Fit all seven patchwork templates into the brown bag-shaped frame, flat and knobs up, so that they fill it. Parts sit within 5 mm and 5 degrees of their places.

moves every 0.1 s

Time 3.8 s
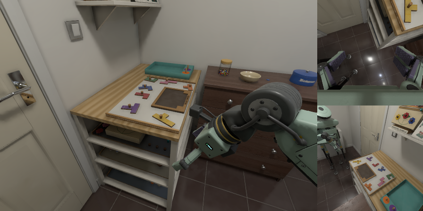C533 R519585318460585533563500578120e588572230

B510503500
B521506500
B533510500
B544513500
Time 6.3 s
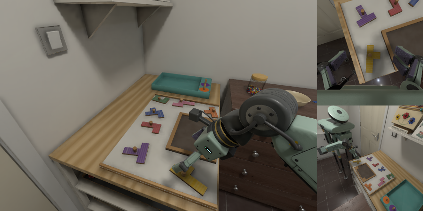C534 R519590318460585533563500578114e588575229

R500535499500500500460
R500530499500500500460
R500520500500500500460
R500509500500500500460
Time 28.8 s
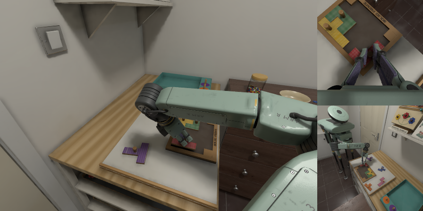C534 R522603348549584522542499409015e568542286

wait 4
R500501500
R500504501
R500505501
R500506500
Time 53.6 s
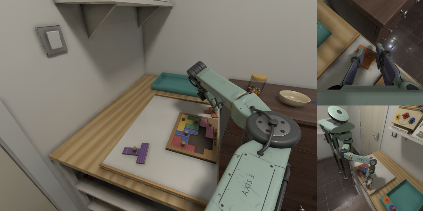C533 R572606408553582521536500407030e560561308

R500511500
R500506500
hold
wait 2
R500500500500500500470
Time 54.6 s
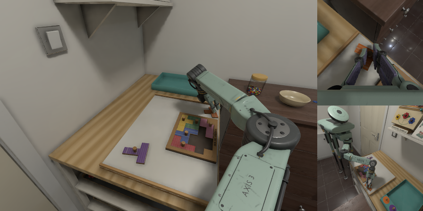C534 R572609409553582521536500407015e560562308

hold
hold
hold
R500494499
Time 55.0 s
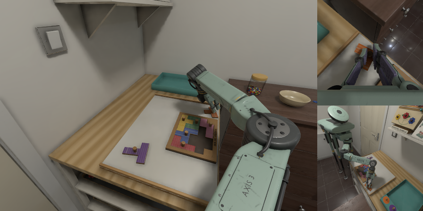C534 R572609409553582521536500407015e560562308

R500484499
R497475493500496500500e506491490
R490472483500488500500
R485475470500480500500
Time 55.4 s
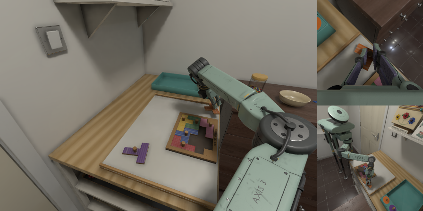C534 R569599404551582527546500411015e563559303

R479483461500474500500
R476491455499471500500
R475496454499470501500
R475498454499470501500
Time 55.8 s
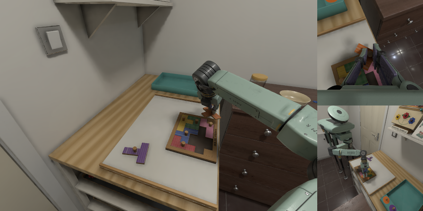C534 R561595388538582543574500433015e577556281

R475499453499469501500
R474501453498469501500
R475502454499470501500
R475504455499470501500
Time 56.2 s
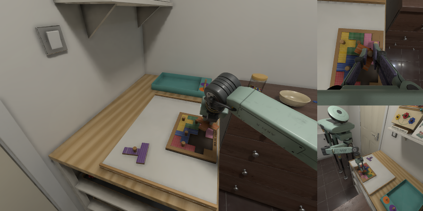C534 R549595366514582556597500476015e586561259

R476506455499471501500
R479510461499474501500
R484515471499480501500
R489517482499487501500
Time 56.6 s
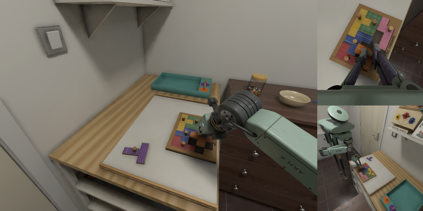C533 R542598352496582557600500507015e589572243

R494517492
R498512498
hold
hold
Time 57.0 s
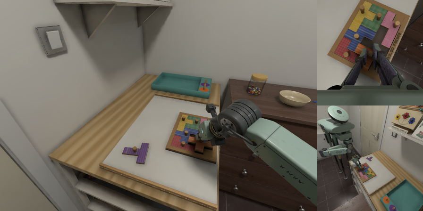C534 R540603350493583556599501512015e589576241

R500500500
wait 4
R501501500
R501503500
R501504500
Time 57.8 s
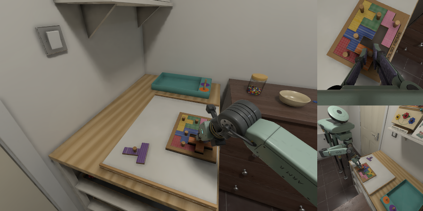C534 R541604350493583556599501512015e589576241

R500505500
R500506500
R499506499e500507501
R499506498
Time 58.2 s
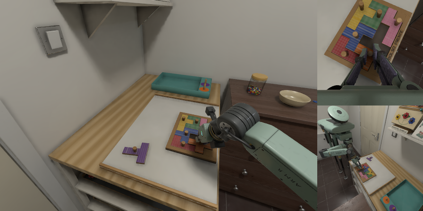C534 R540606350493583556599501512015e589578240

hold
R500501500500500499500
R500500500
R500500500500500500500
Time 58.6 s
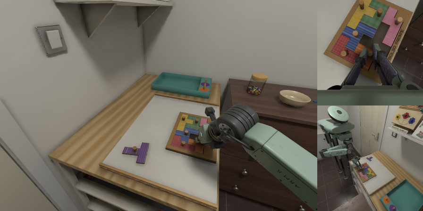C534 R540606350493583556599500512015e589578240

hold
hold
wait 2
R501500500500500500515
hold
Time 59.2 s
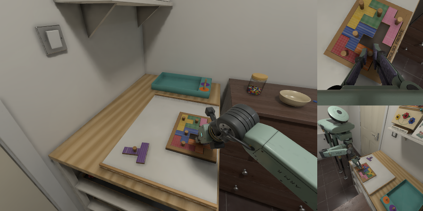C534 R540606350493582556599500512016e589578240

hold
hold
hold
hold
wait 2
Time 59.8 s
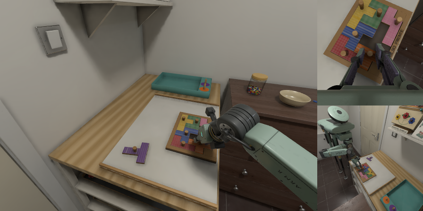C534 R540606350493582556599500512030e589579240

R500491500
R497481500500499500500
R482477498500493500500
R464479497499486500500
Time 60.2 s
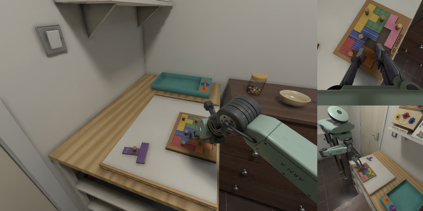C533 R536599349490582556598500518030e589575242

R450486496499481499500
R444491495499479499500
R442496493499478500500
R442498493499478500500
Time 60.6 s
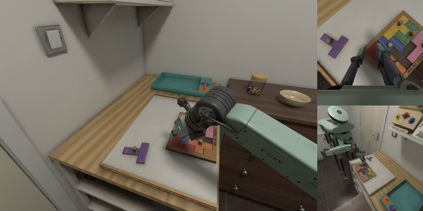C534 R513596347475584549589500546030e588572254

R442501494499477500500
R442502494499477500500
R445504494499479500500
R448506494499480499500
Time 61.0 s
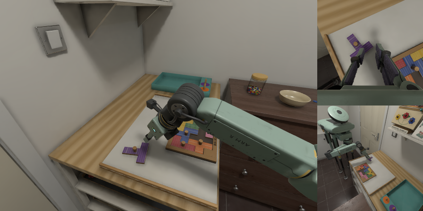C533 R489597344462585537570500572030e585571271

R456508495499483499500
R465509496499486500500
R477510497500491501500
R488509499500495501500
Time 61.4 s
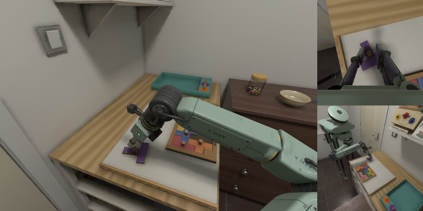C534 R476601343457585530556500583030e580571283

R495506499500498500500
hold
hold
hold
hold
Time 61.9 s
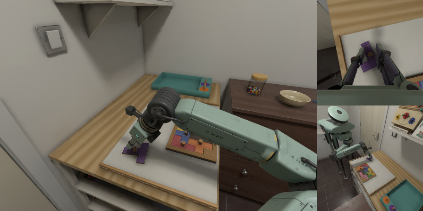C534 R475602342457585529555500583030e580572284

R500509500
R500517500
R500517500
R500511500
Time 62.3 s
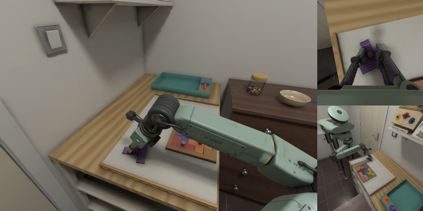C534 R475607343456585529555500583030e580574284

R500506500
hold
hold
hold
R500500500500500500470
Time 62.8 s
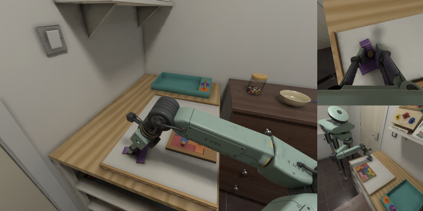C534 R475608343457585529555500583030e580575284

hold
hold
hold
hold
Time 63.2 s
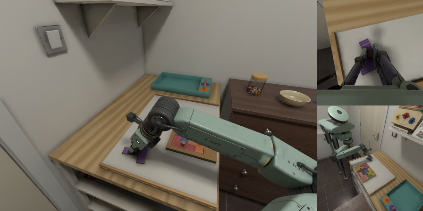C534 R475609343457585529555500583015e580575284

hold
R500494500
R500483500
R508475503500505500500
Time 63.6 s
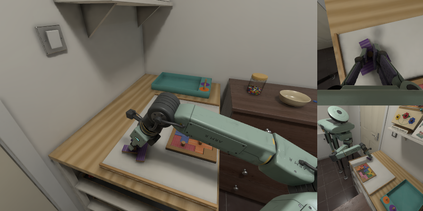C534 R475604343457585529556500583015e580574284

R520472507500515500500
R533476512500524500500
R541485514500530500500
R545492516500533500500
